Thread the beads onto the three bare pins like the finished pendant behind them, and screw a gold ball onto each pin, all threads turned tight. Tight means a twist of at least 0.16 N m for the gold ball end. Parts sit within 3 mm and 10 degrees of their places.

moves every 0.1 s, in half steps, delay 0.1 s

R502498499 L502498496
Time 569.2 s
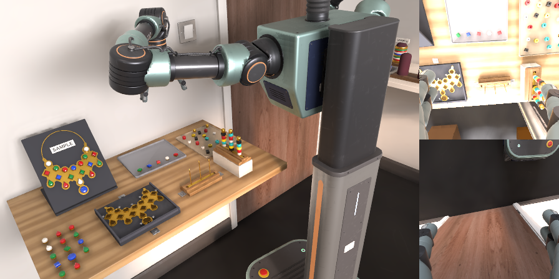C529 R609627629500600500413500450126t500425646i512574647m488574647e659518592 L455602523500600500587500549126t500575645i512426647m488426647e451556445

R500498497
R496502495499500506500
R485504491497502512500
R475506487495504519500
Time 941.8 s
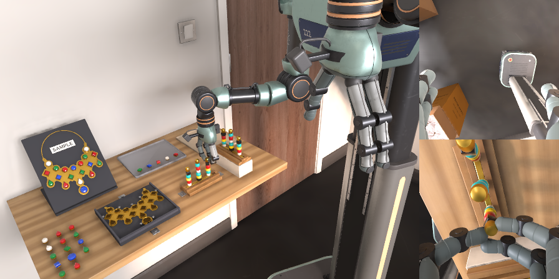C529 R489660501500600500456500590000t500490629i512515632m488498626e565604524 L542557355500600500471500596126t500575645i512426647m488426647e617509334

R501500502500534500500
R500500500500540500500t500514491i500479488
R500500500500540500500
R501500502500540500500
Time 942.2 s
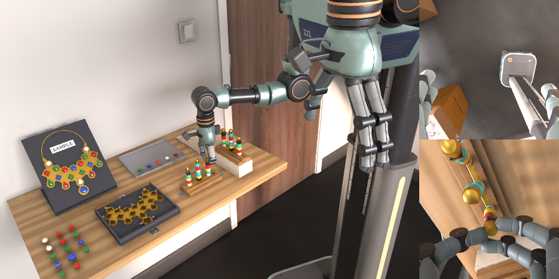C529 R489660501500600500478500598000t500490629i512515632m488498627e565604524 L542557355500600500471500596126t500575645i512426647m488426647e617509334

R501500502500538500500
R501500502500494500500
hold
hold
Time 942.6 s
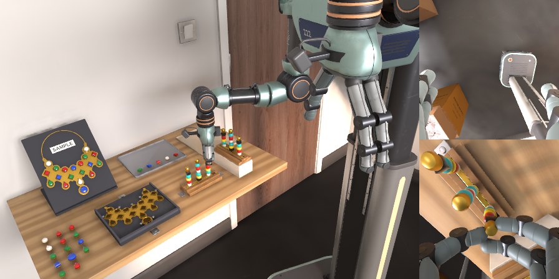C529 R489660501500600501487499599000t500490630i512515632m488498627e565604524 L542557355500600500471500596126t500575645i512426647m488426647e617509334

R500500503
hold
Rt500511493i500484491m500496497
Rt500504498i500494497m500499499
Rt500499500i500501500m500501500
Rt500498500i500502500m500502500
Rt500496500i500504500m500504500
Rt500495500i500505500m500505500
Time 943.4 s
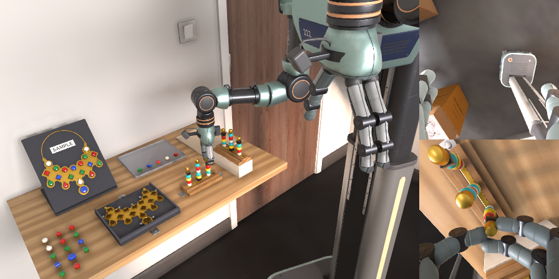C529 R489660501500600500486500599002t500488630i512516632m488499627e565604524 L542557355500600500471500596126t500575645i512426647m488426647e617509334

Rt500492500i500507499m500515502
Rt500495500i500502499m500514503
Rt500498500i500498499m500512503
Ri500496499
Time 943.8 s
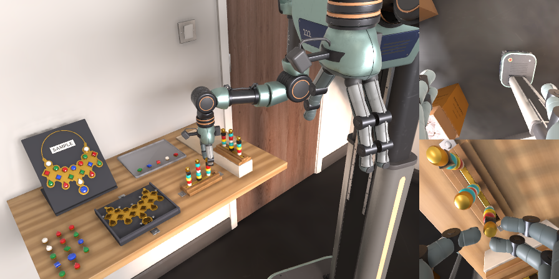C529 R489660501500600500486500599017t500481630i512521631m488510628e565604524 L542557355500600500471500596126t500575645i512426647m488426647e617509334

R501498502
Rm500502501
Ri500499500
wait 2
R502500506500456500500
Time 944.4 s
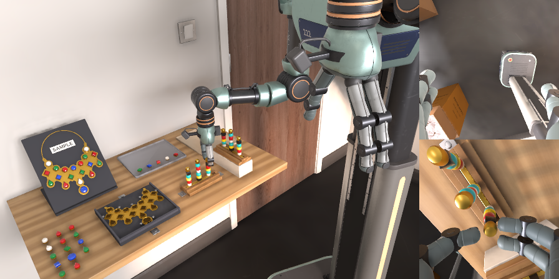C529 R489660501500600500486500599018t500482630i512517631m488517631e565604524 L542557355500600500471500596126t500575645i512426647m488426647e617509334

R500500510497412500500
R499500508497394500500
R498500507500394500500
R498500507500394500500
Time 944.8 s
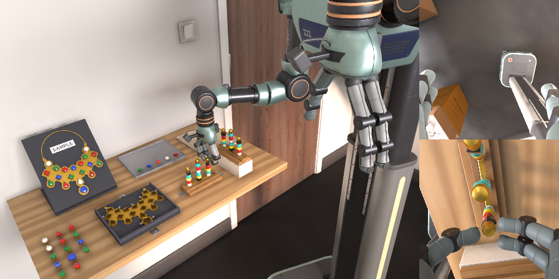C529 R489660502500600499440501580018t500482630i512517631m488517631e565604525 L542557355500600500471500596126t500575645i512426647m488426647e617509334

R498498504500398500500
R498498504500436500500
R500498503500476500500
hold
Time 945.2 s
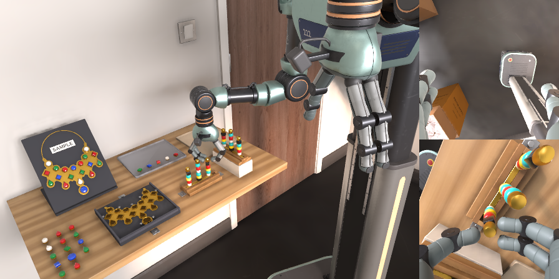C529 R488661502500600500403500526018t500482630i512517631m488517631e564604526 L542557355500600500471500596126t500575645i512426647m488426647e617509334

hold
hold
R502500503
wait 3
Rt500505500i500495500m500495500
hold
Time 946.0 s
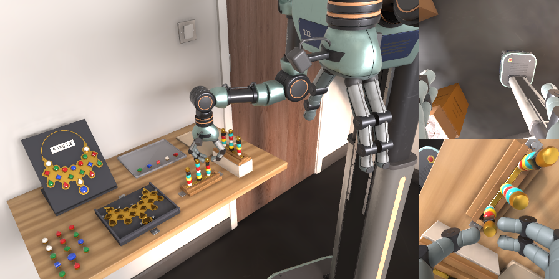C529 R488661502500600500403500525018t500482630i512517631m488517631e564604526 L542557355500600500471500596126t500575645i512426647m488426647e617509334

Rt500505500i500495500m500495500
Rt500504500i500500499m500495500
Rt500498500i500501500m500495500
Rm500495500
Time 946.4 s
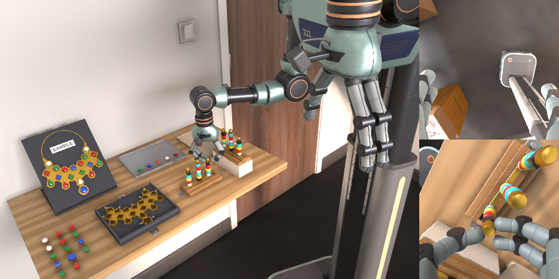C529 R488661503500600500403500525008t500487630i512515631m488510631e564604526 L542557355500600500471500596126t500575645i512426647m488426647e617509334

Rm500495500
Rt500504498i500497499m500498499
Rt500511494i500492496m500494496
Rt500516490i500487493m500491493
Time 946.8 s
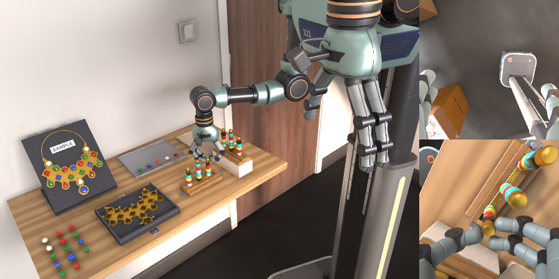C529 R488661503500600500403500525006t500487629i512514631m488506630e564604526 L542557355500600500471500596126t500575645i512426647m488426647e617509334

Rt500515490i500487492m500491493
Rt500513492i500486493m500494496
Rt500509495i500488495m500499501
Rt500505497i500491496m500502502
hold
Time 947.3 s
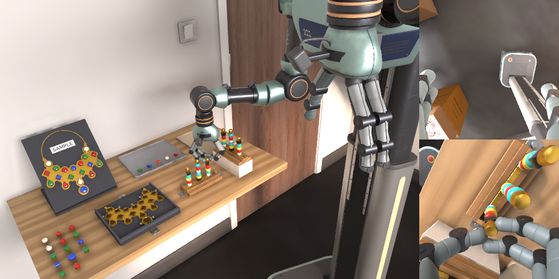C529 R488661503501600500403501525000t500490629i512514631m488500627e564604526 L542557355500600500471500596126t500575645i512426647m488426647e617509334

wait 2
Rt500507495i500490495m500499499
Rt500509494i500489494m500498498
Rt500508495i500489495m500498499
Rt500509494i500488494
Rt500510493i500487493m500498499
R500498500500504500500t500513492i500485492m500496498
R503498500500518500500t500514490i500484491m500495497
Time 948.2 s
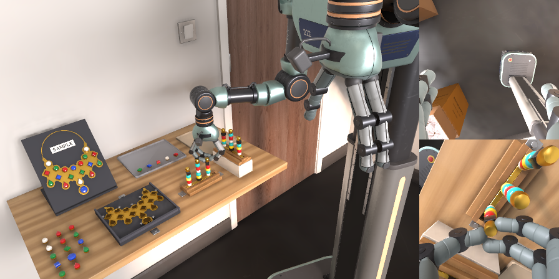C529 R488661503501600500403501525000t500490629i512514631m488500627e564604526 L542557355500600500471500596126t500575645i512426647m488426647e617509334

R504500499498532501500
R504500499500538500500t500513491
R503498500500538500500t500511494i500485493m500497499
R501500502500524500500t500512492m500496498
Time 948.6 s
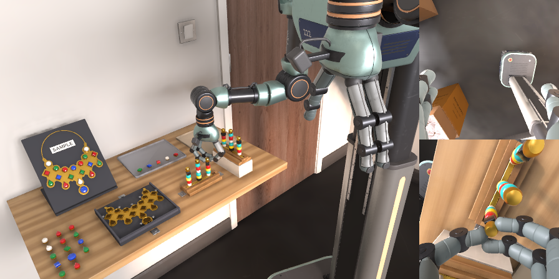C529 R489661502501600500411501546000t500490629i512514631m488499627e565604526 L542557355500600500471500596126t500575645i512426647m488426647e617509334

Rt500514491i500484492m500495497
R502500503t500515490i500483491m500494496
hold
R502500503500504500500i500482490
R501500502500518500500
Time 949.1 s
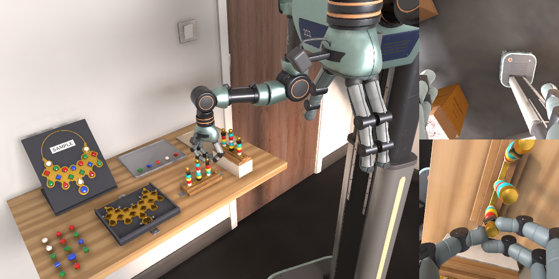C529 R489660502500600500415500552000t500491629i512515631m488499627e565604526 L542557355500600500471500596126t500575645i512426647m488426647e617509334

R503500500500532500500
R503500500500540500500
R501500502500540500500t500513491i500483491m500495497
R501500502500524500500t500515490i500482490m500494496
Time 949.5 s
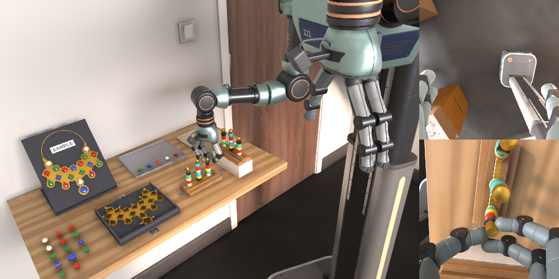C529 R489660502500600500426500568000t500491629i512515631m488498627e565604525 L542557355500600500471500596126t500575645i512426647m488426647e617509334

hold
R501500502500502500500
hold
R502500503500498500500
R501500504500488500500
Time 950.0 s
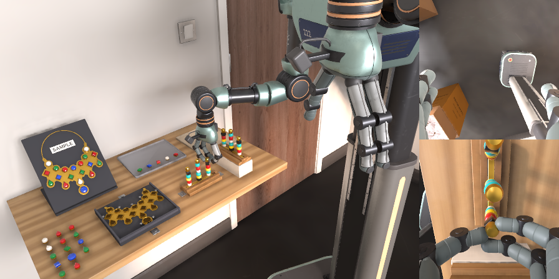C529 R489660501500600500434500575000t500490629i512515632m488498627e565604525 L542557355500600500471500596126t500575645i512426647m488426647e617509334

R501500504500478500500
R501500504500482500500
hold
Rt500514491m500495496
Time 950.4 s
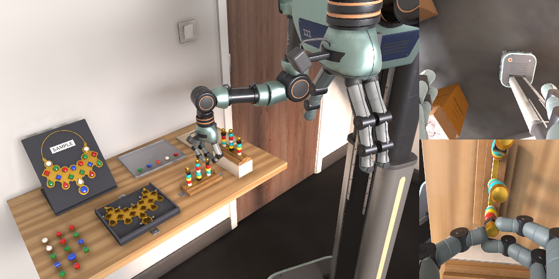C529 R489660502500600500426500567000t500491629i512515632m488498627e565604525 L542557355500600500471500596126t500575645i512426647m488426647e617509334

Rt500511493i500484492m500497498
Rt500509495i500487494
Rt500503498i500495498m500499499
Rt500499500i500501500m500501500
Rt500498500i500502500m500502500
Rt500497500i500503500m500504500
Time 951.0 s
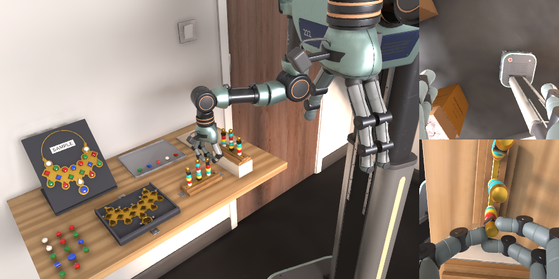C529 R489660502500600500426500567000t500490630i512515632m488499628e565604525 L542557355500600500471500596126t500575645i512426647m488426647e617509334

Rt500496500i500504500m500505500
Rt500494500i500506499m500513502
Ri500502499m500513502
Rt500498500i500498499m500510502
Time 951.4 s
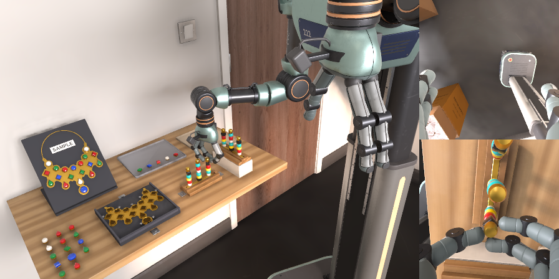C529 R489661502500600500426500567010t500485630i512519632m488505628e565604525 L542557355500600500471500596126t500575645i512426647m488426647e617509334

Ri500495500
Rm500503501
Ri500497500
hold
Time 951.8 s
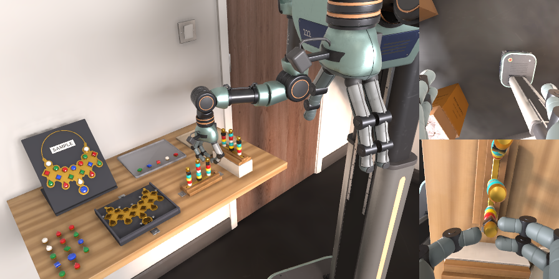C529 R489661502500600500426500567016t500483630i512517631m488514630e565604525 L542557355500600500471500596126t500575645i512426647m488426647e617509334

hold
Rt500499500i500501500m500502501
hold
R501500504498484501500m500501500
R499500506498456501500
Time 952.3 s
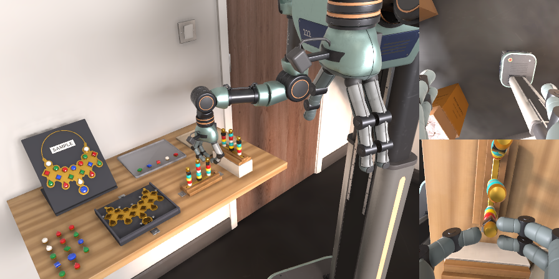C529 R489661502500600500426500567017t500483630i512516631m488517631e565604525 L542557355500600500471500596126t500575645i512426647m488426647e617509334

R499498506500452500500
R499498506500472500500
hold
hold
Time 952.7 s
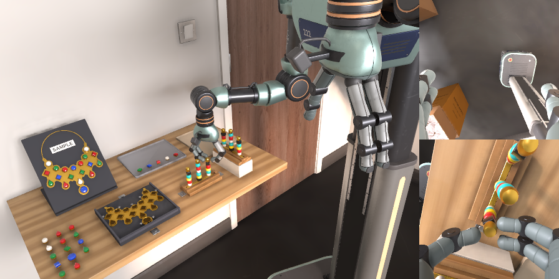C529 R488661502500600500411500545017t500482630i512517631m488517631e564604526 L542557355500600500471500596126t500575645i512426647m488426647e617509334

hold
Rt500506500i500494500m500495500
hold
Rm500495500
Rt500499500i500499499m500495500
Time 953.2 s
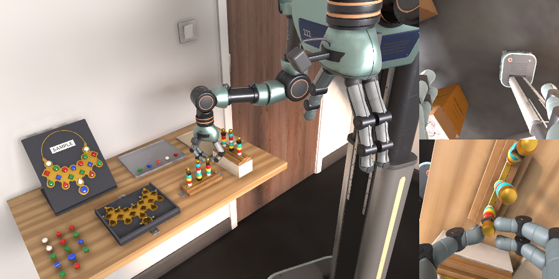C529 R488661502500600500411500545010t500487630i512513631m488513631e564604526 L542557355500600500471500596126t500575645i512426647m488426647e617509334

Rm500495500
Rm500495500
Rm500495500
Rt500503498i500497499m500498499
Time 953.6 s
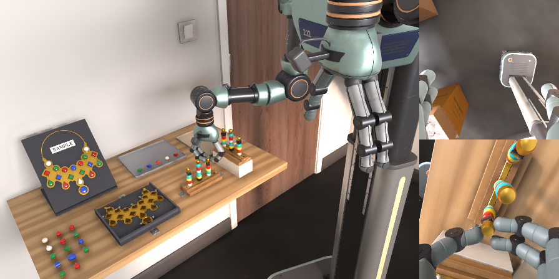C529 R488661502500600500411500545008t500485630i512513631m488507631e564604526 L542557355500600500471500596126t500575645i512426647m488426647e617509334

Rt500510494i500492496m500495496
Rt500515490i500488493m500491493
Rt500515490i500487492m500491493
Rt500515491i500484492m500493496
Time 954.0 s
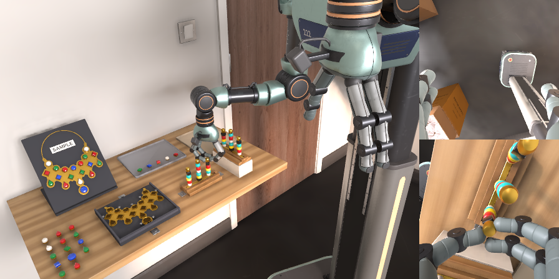C529 R488661503500600500411500545002t500488629i512513631m488501626e565604526 L542557355500600500471500596126t500575645i512426647m488426647e617509334

Ri500483491
Rt500513492i500483492m500497500
Rt500509494i500486493m500499500
Rt500506497i500489495m500502502
hold
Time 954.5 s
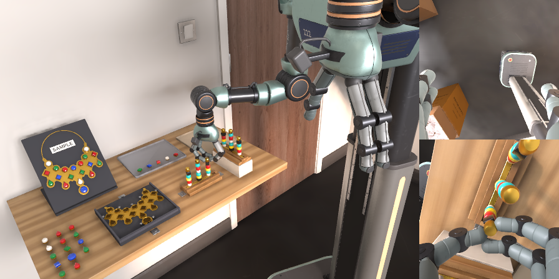C529 R488661502500600500411500545000t500489629i512514631m488499626e565604526 L542557355500600500471500596126t500575645i512426647m488426647e617509334

Ri500489495
Rt500506496
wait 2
R503500500500516500500
R506500501500530500500
R506500501500526500500
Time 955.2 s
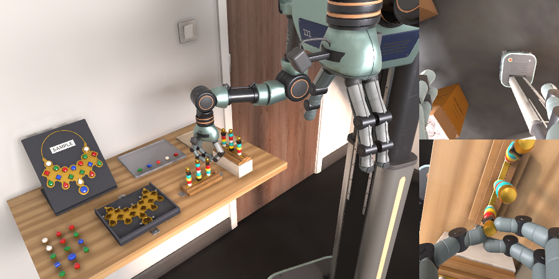C529 R489661502500600500414500552001t500489630i512513631m488500628e565604526 L542557355500600500471500596126t500575645i512426647m488426647e617509334

hold
Rt500508495i500488494m500499499
Rt500510494i500486493m500498499
R502500503500502500500t500512492i500484491m500496497
R503500500500516500500t500513491i500483490m500495497
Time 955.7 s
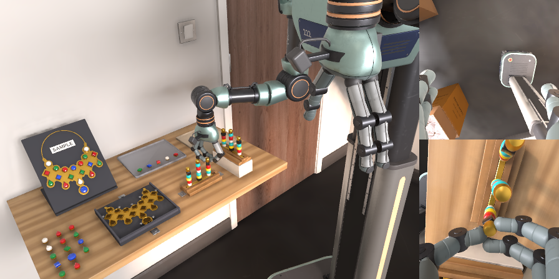C529 R489661502500600500419500558001t500489630i512514631m488500627e565604526 L542557355500600500471500596126t500575645i512426647m488426647e617509334

R503500500500532500500t500514490i500482490m500495497
R503500500500540500500i500483490m500495497
R503500500500538500500t500515490i500482490m500495497
R503500500500526500500
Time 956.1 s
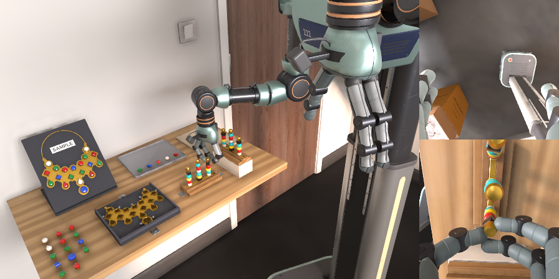C529 R489661502500600500433500574000t500489630i512514631m488498627e565604525 L542557355500600500471500596126t500575645i512426647m488426647e617509334

hold
hold
R500500503500486500500
R500500503500476500500
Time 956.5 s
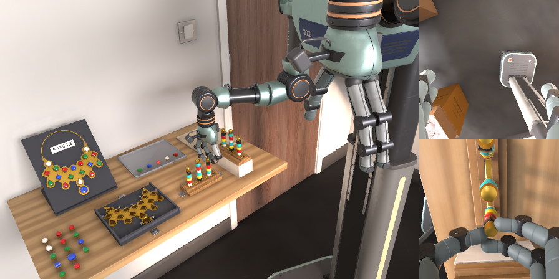C529 R489661502500600500436500577000t500490630i512514631m488498627e565604525 L542557355500600500471500596126t500575645i512426647m488426647e617509334

R500500503500482500500
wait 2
Rt500512493i500485493m500496497
Rt500504498i500495498m500499499
Rt500499500i500501500m500501500
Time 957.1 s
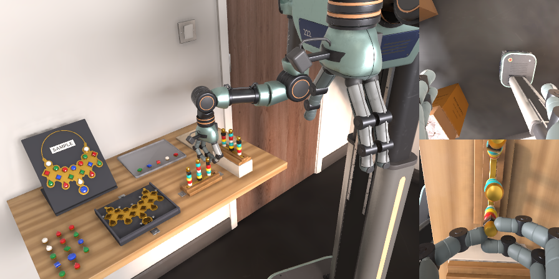C529 R489661502500600500430500572000t500490630i512514631m488498627e565604525 L542557355500600500471500596126t500575645i512426647m488426647e617509334

Rt500498500i500502500m500502500
Rt500496500i500504500m500504500
Rt500496500i500505501m500505500
Rt500493500i500509501m500514502
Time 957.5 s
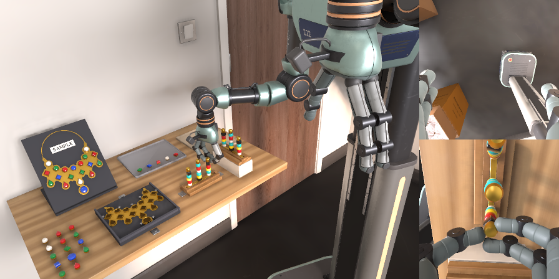C529 R489661502500600500430500572005t500486630i512515630m488502627e565604525 L542557355500600500471500596126t500575645i512426647m488426647e617509334

Rt500496500i500510501m500514503
Ri500509501m500512503
Ri500501500
Ri500495500
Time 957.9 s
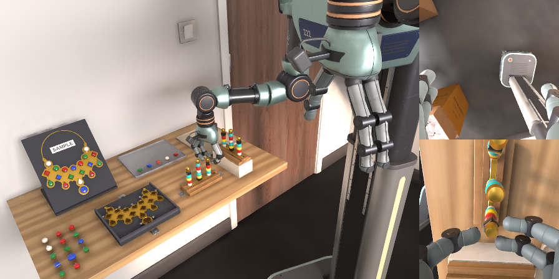C529 R489661502500600500430500571020t500482630i512524631m488515630e565604525 L542557355500600500471500596126t500575645i512426647m488426647e617509334

Ri500493500
hold
hold
R501498504
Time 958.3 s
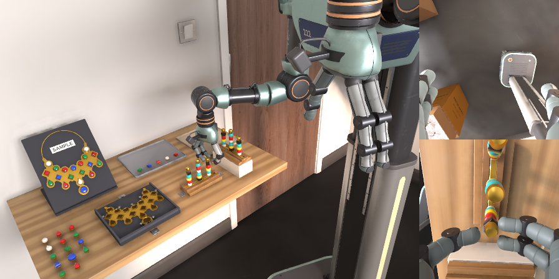C529 R489661502500600500430500571018t500482630i512517631m488516630e565604525 L542557355500600500471500596126t500575645i512426647m488426647e617509334

hold
R501498504
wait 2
Rt500504500i500495500m500496501
hold
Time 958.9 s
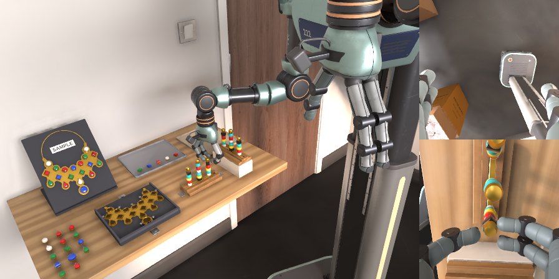C529 R489661502500600500430500571018t500482630i512517631m488516630e565604525 L542557355500600500471500596126t500575645i512426647m488426647e617509334

Rt500504499i500494499m500495500
Rt500504500i500494500m500495500
Rt500499500i500500499m500495500
Rm500495500
